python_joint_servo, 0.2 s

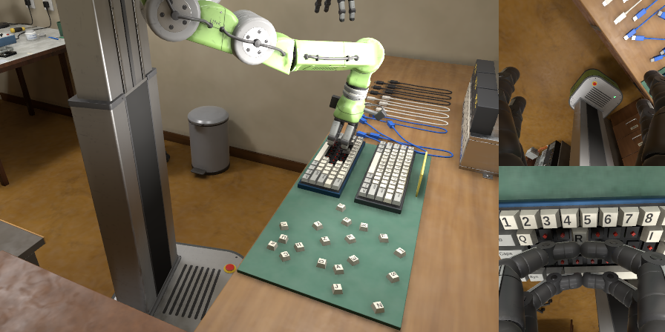R joints -31 15 41 27 151 108 -80, 478 73 844, -13 3 -99, -24 -97 0, 0, tips 18 -9 129, 18 6 128, -18 7 129, -18 -7 129. L joints 39 -6 95 29 107 163 -168, 424 476 1116, 0 0 -100, 56 -83 0, 126, tips 18 74 147, 18 -74 147, -18 -74 147, -18 74 147. Torso joints 805. Base. Camera 429 -938 1378, -17 84 -52, 98 20 0
right.servo_j([-0.549, 0.263, 0.718, 0.475, 2.632, 1.884, -1.388])
right.gripper.move(0.000)
right.move_thumb(0.018, -0.009, 0.129)
right.move_index(0.018, 0.006, 0.128)
right.move_middle(-0.018, 0.007, 0.129)
right.move_ring(-0.018, -0.007, 0.129)
left.servo_j([0.682, -0.097, 1.650, 0.507, 1.866, 2.842, -2.929])
left.gripper.move(0.126)
left.move_thumb(0.018, 0.074, 0.147)
left.move_index(0.018, -0.074, 0.147)
left.move_middle(-0.018, -0.074, 0.147)
left.move_ring(-0.018, 0.074, 0.147)
torso.move(0.805)
base.move(0.000, 0.000, 0.000)

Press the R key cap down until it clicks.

right.servo_j([-0.549, 0.268, 0.710, 0.473, 2.635, 1.878, -1.385])
right.gripper.move(0.001)
right.move_thumb(0.018, -0.009, 0.130)
right.move_index(0.018, 0.009, 0.131)
right.move_middle(-0.018, 0.009, 0.131)
right.move_ring(-0.018, -0.009, 0.131)
left.servo_j([0.682, -0.093, 1.646, 0.507, 1.867, 2.841, -2.928])
